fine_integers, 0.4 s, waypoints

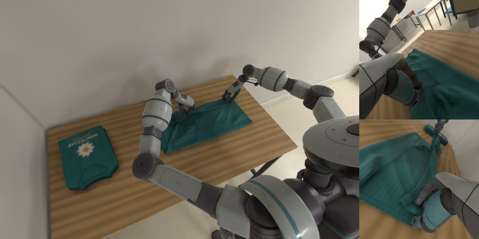R 829 -274 23, 0 -1 -100, 0 100 -1, 31, tips 21 33 153, 30 85 154, 6 85 154. L 746 141 145, -2 -7 -100, 32 95 -7, 0, tips 19 -51 153, 30 -59 154, 8 -62 155. Base. Camera 99 501 1080, 53 -26 -81, -40 -92 3
82871,-27410,2308,21,-31399,144,3132,2142,3336,15339,2994,8509,15431,591,8506,15410,74586,14123,14494,-5027,-30880,1111,0,1877,-5060,15285,2951,-5937,15383,793,-6201,15488,0,0,0

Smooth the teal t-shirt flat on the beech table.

82888,-27444,2120,-64,-31404,195,3080,2165,3369,15294,2999,8575,15427,588,8525,15421,70731,14285,10858,-5042,-30818,1223,25,2585,-8408,13777,2840,-3810,14378,722,-4999,14813,-87,-14,-4
